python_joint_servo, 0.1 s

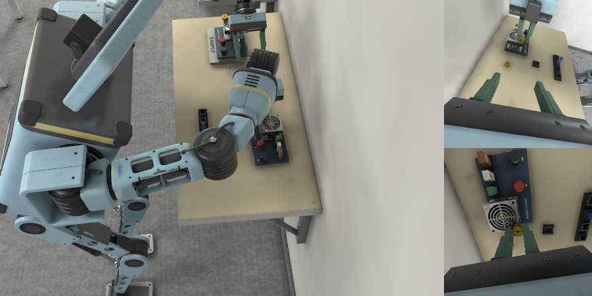R joints 123 -4 -92 64 -85 90 151, 542 71 74, 0 0 -100, -99 -12 0, 20. L joints 111 65 -83 90 -42 68 -73, 533 273 119, 4 -81 -58, -100 -5 0, 68. Torso joints 385. Base. Camera 386 -881 1272, 2 57 -82, 100 -8 -3
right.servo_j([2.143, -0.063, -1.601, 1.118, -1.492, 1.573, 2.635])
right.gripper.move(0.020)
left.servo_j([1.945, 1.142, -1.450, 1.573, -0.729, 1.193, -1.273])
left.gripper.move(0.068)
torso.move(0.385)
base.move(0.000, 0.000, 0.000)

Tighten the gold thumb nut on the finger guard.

right.servo_j([2.143, -0.063, -1.600, 1.119, -1.493, 1.573, 2.630])
right.gripper.move(0.035)
